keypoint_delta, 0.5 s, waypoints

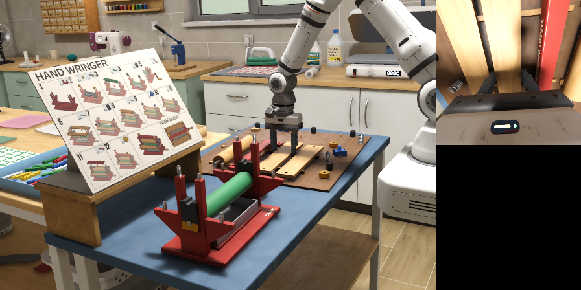R 182 491 1449, 0 100 0, -87 0 49, 55. Base. Camera 528, -2 30 95, 100 6 0

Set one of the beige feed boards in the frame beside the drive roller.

R461413450490499505508499495 B500500500
